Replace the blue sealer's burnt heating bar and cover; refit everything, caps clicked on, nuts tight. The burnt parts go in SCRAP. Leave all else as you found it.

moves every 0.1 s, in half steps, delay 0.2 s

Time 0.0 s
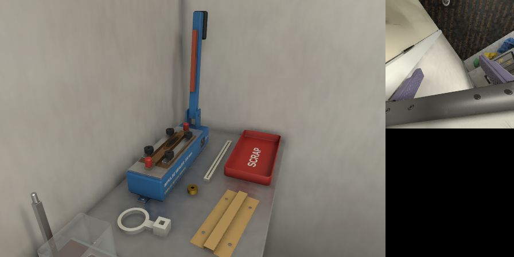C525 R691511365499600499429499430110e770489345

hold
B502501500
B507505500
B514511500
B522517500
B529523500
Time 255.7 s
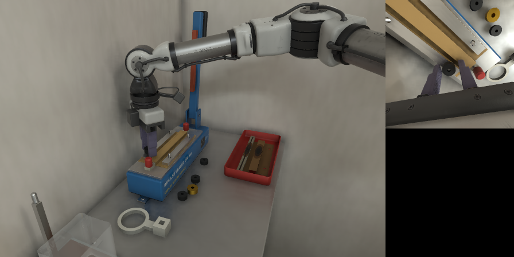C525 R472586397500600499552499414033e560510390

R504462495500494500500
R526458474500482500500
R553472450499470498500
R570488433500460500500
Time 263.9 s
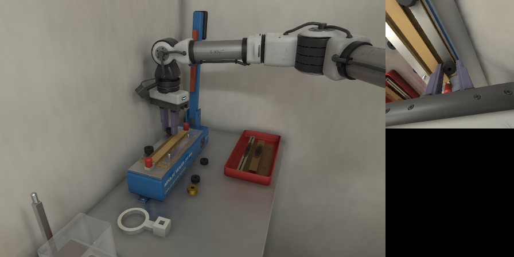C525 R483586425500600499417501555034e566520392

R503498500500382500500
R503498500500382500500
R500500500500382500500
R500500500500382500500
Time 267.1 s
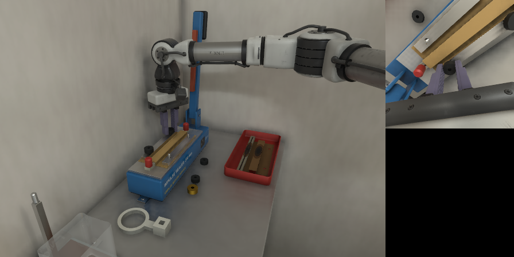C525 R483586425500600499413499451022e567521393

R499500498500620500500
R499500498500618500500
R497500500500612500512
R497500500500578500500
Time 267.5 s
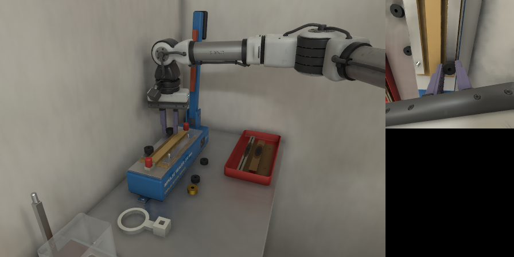C525 R483586425500600499405500532022e567521393

hold
R497500500500468500500
R498500501500416500500
R501500502500388500500
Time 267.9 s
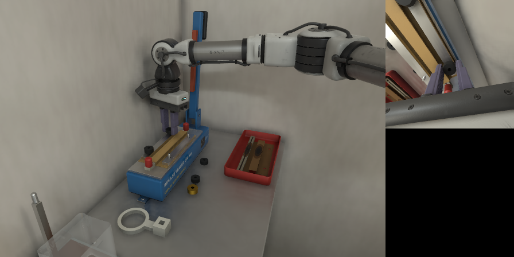C525 R483586425500600499417501555034e566520393

R503498500500382500500
R502500499500380500500
R500500500500380500500
R500500500500382500500
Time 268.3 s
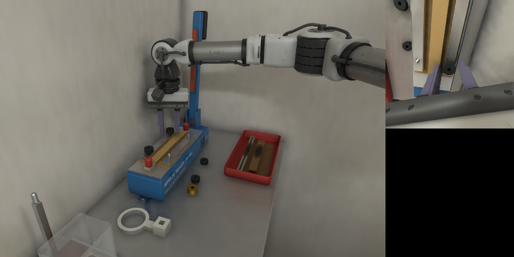C525 R483586425500600499402500479034e567521393

R500500500500388500480
R500500500500422500500
hold
R500500500500532500500e500504500
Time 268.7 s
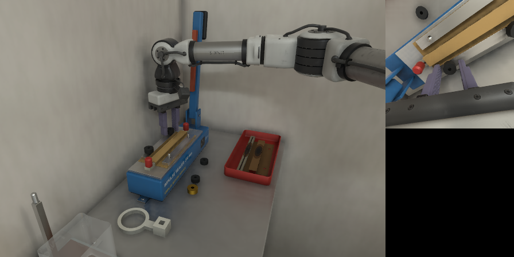C525 R483586425500600499441499419034e567521393

R500500500500584500500
R500500500500612500500
R500500500500618500500
R499500498500620500500
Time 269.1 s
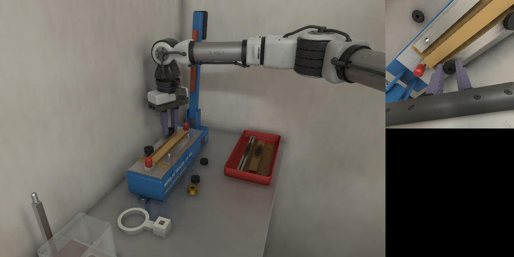C525 R483586425500600499413499451023e567522393

R499500498500620500500
R499500498500618500500
R499500498500612500512
R497500500500580500500
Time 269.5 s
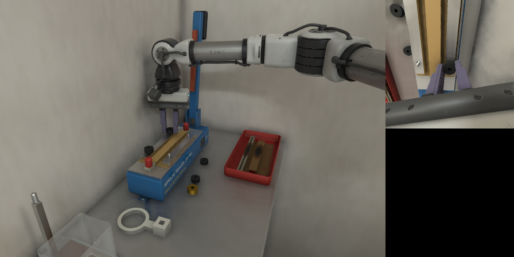C525 R483586425500600499405500531022e567521393

R497500500500542500500
hold
hold
hold
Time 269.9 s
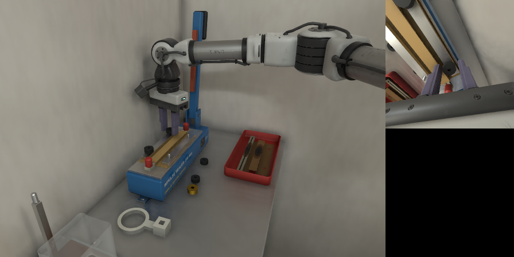C525 R483586425500600499423500564034e567520392

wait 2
R500500500500454500500
R500500500500408500500
R502500499500384500500
R502502499500382500500
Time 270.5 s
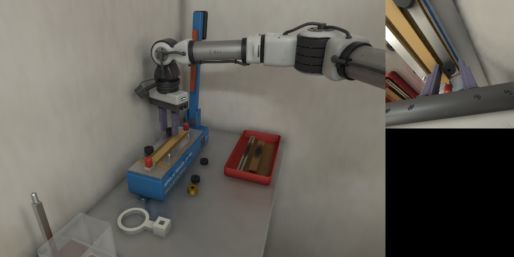C525 R483586425500600499412500548034e567520393

R500500500500382500500
R500500500502382499500
R500500500502382499500
R501500502500388500480
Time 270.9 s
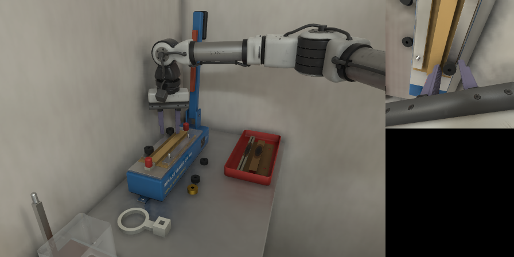C525 R483586425500600499405499469034e567521393

R501500502500420500500
R500500500500466500500
R499500498500532500500
R500500500500584500500
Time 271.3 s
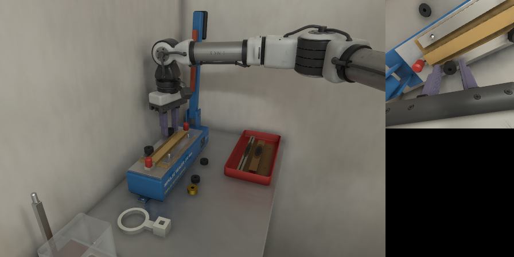C525 R483586425500600499443499418034e567522393

R500500500500612500500
R500500500500618500500
R498500501500620500500e497502500
R498500501500620500490
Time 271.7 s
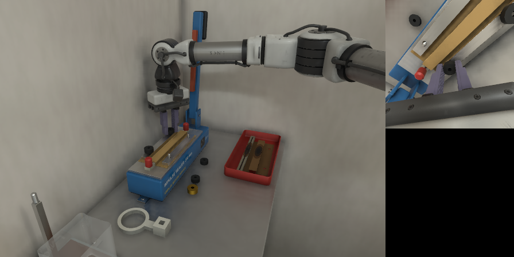C525 R483586425500600499408500461022e567521393

R498500501500618500500
R498500501500612500512
R497500500500578500500
hold
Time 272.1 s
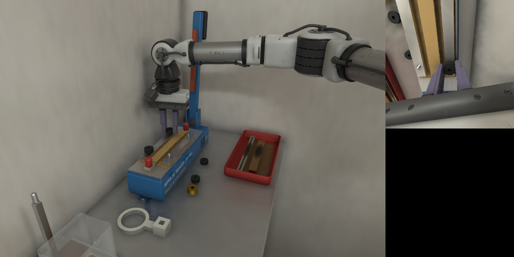C525 R483586425500600499409501541022e567521393

R498500501500468500500
R501500502500416500500
R503500500500388500500
R502500499500382500500
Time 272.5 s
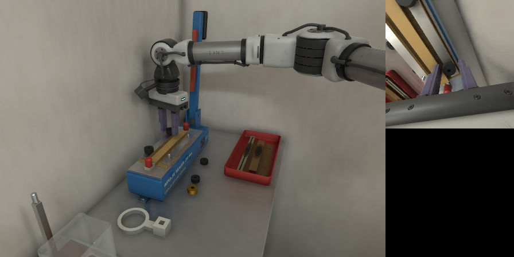C525 R483586425500600499412501548034e566521393

R500500500500380500500
R500500500500380500500
R500500500500382500500
R500500500500388500480
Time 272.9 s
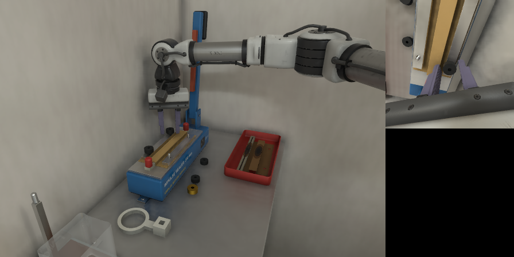C525 R483586425500600499405500469034e567522393

R500500500500422500500
hold
R500500500500532500500
R500500500500584500500
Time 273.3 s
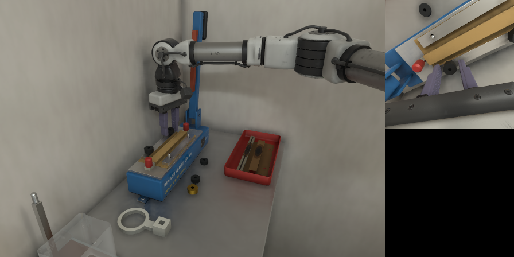C525 R483586425500600499443499418023e567522393

R500500500500614500500
R500500500500618500500
R500500500500618500500
R500500500500618500500
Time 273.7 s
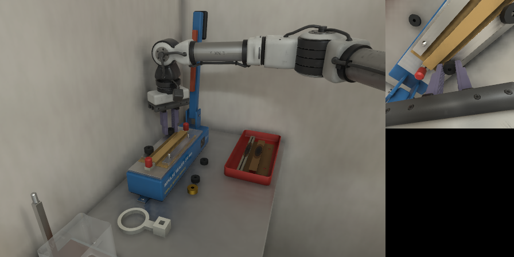C525 R483586425500600499408500461023e567521393

R497500500500620500500
R497500500500614500512
R497500500500580500500e497504500
R498500501500532500500
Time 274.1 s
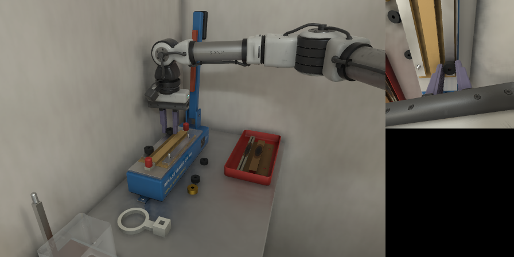C525 R483586425500600499409500541023e567520393

R498500501500468500500
R500500500500416500500
R502500499500388500500
R502500499500382500500
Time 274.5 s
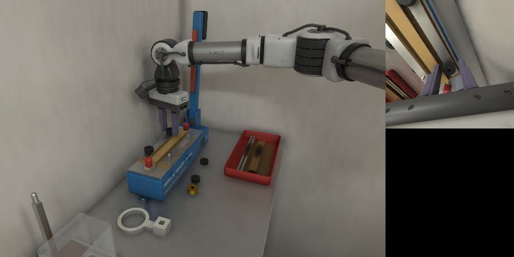C525 R483586425500600499412501548035e567521393

R500500500500380500500
R500500500500380500500
R500500500499382498500
R500500500499388498480
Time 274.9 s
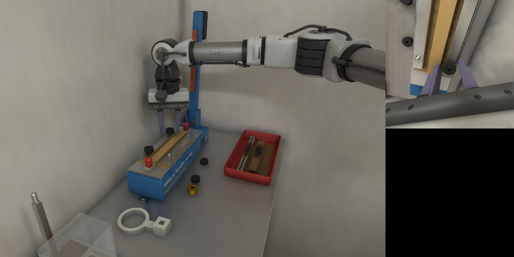C525 R483586425500600499405500469035e567522393

R500500500500420500500
R500502500500466500500
R500500500500532500500
R500500500500584500500
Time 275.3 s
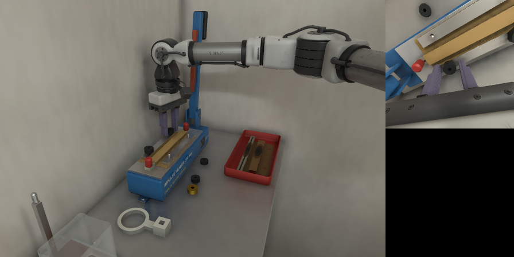C525 R483586425500600499444499417034e567522393

R500500500500614500500
R500500500500620500500
R500500500500618500500
R499500498500618500500
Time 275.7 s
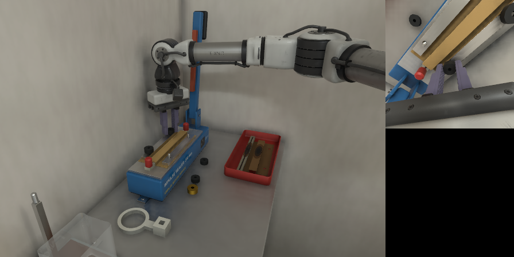C525 R483586425500600499408500461023e567521393

R497500500500618500500
R497500500500612500511
R498500501500580500500
R498500501500534500500
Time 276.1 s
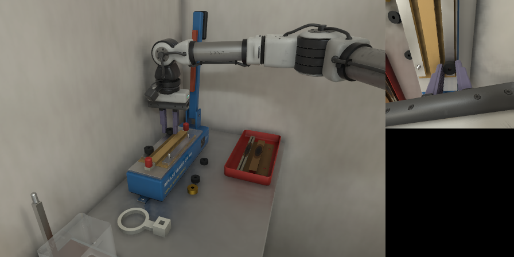C525 R483586425500600499409501541023e567521393

R497500500500468500500
R497500500500414500500
R497500500500386500500
R500500500502380499500
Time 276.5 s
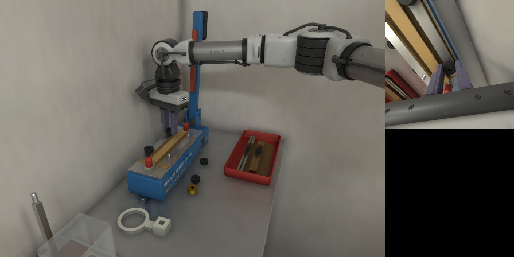C525 R483586425500600499413501549023e567521393

R501500502500380500500
R501500502500382500500
R500500500500382500500
R502500499500388500480
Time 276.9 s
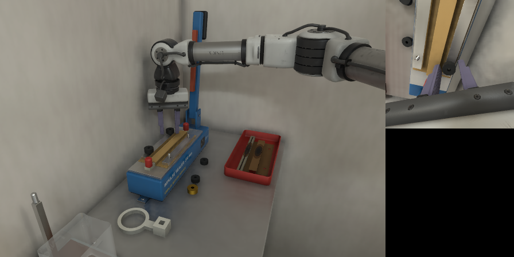C525 R483586425500600499405500469034e567521393

R502500499500420500500
R500500500500466500500
R498500501500532500500
R500500500500584500500
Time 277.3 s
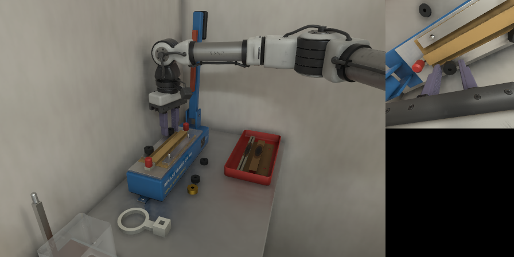C525 R483586425500600499443499418034e567522393

R500500500500612500500
R500500500500618500500e498504501
R500500500500620500500
R499500498500620500500
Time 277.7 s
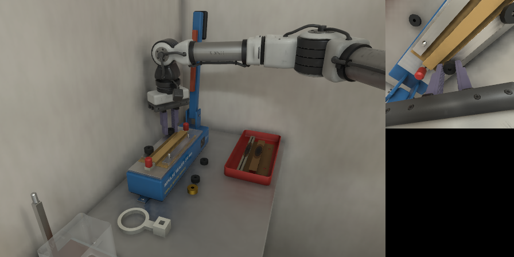C525 R483586425500600499408500461023e567521393

R497500500500618500500
R497500500500612500512
R497500500500580500500
R497500500500542500500
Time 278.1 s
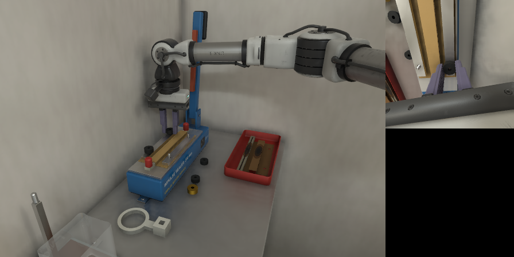C525 R483586425500600499409501541023e567521393

hold
hold
hold
hold
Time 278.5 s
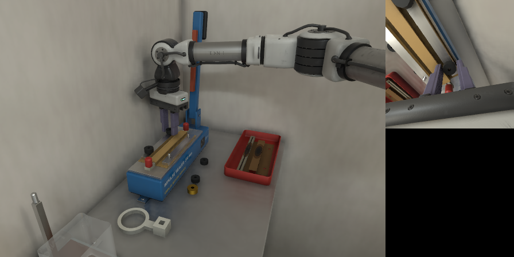C525 R483586425500600499423501564035e566521393

hold
hold
R500500500500454500500
R500500500500408500500
R503500500500384500500
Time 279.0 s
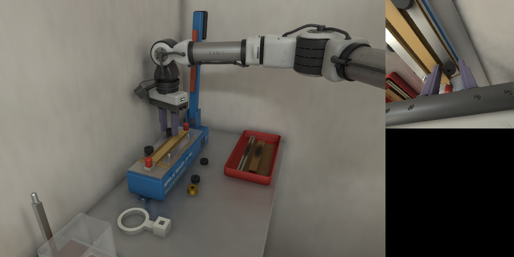C525 R483586425500600499417501556035e566521393

R503502500500382500500
R500500500500382500500
R500500500500382500500
R500500500500382500500
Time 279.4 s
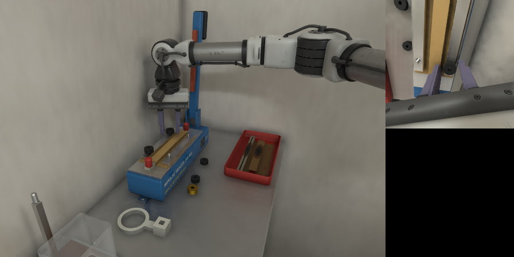C525 R483586425500600499402500479035e567522393

R500500500500388500480
R500500500500420500500
R500500500500466500500
R500500500500532500500
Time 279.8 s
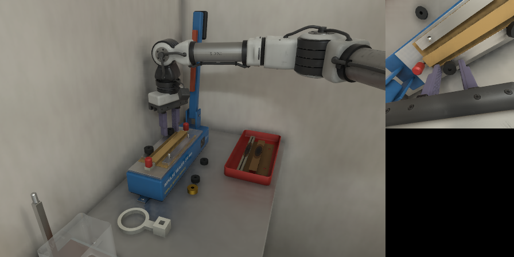C525 R483586425500600499441499419035e567522393

R500500500500584500500
R500500500500612500500
R500500500500618500500
R498500501500620500500
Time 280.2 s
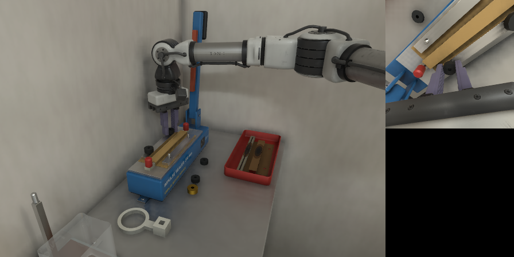C525 R483586425500600499413499451023e567522393

R498500501500620500490
R498500501500620500500
R498500501500612500512
R497500500500578500500
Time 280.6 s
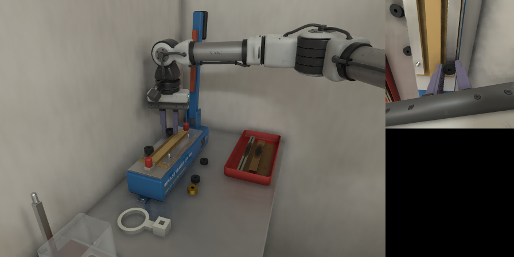C525 R483586425500600499405500532022e567521393

hold
R498500501500468500500
R501500502500416500500
R503500500500386500500
